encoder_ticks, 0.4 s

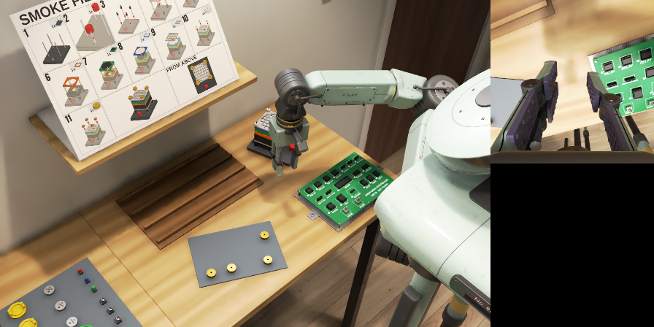R joints 63 107 -67 122 -64 99 -98, 592 16 132, 1 -1 -100, -31 -95 0, 33. Torso joints 569. Base. Camera -129 732 1164, 54 -44 -71, -62 -78 1
2764,3265,1280,3437,1320,3175,937,33,569,0,0,2048

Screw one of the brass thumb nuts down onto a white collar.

2658,3263,1233,3530,1302,3097,997,33,568,0,0,2048
